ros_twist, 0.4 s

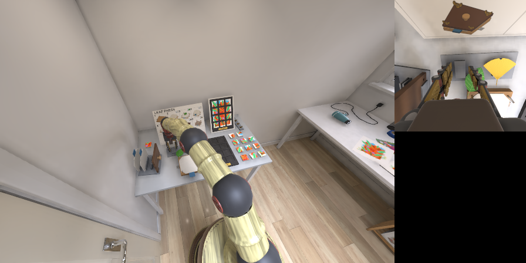R 712 351 46, 1 -1 -100, 25 -97 1, 46. Base. Camera 61 193 928, 68 -4 -73, -6 -100 0

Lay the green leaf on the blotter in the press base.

twist: {linear: {x: 0.000, y: 0.000, z: -0.027}, angular: {x: 0.01, y: 0.00, z: 0.01}}
gripper: {position: 0.046}
cmd_vel: {linear: {x: 0.000, y: 0.000}, angular: {z: 0.000}}
